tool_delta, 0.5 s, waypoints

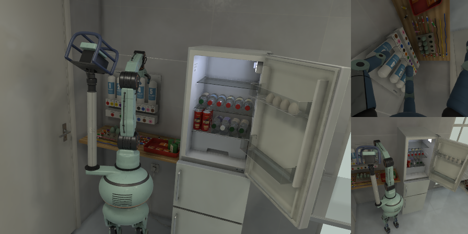R -233 387 1944, 1 86 52, -93 19 -30, 100, tips 0 -54 146, 97 56 127, -7 4 146. Base. Camera 925, 2 31 95, 100 -7 0

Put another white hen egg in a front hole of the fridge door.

R478564688478504499500t500500500i501500499m500500500 B500500500
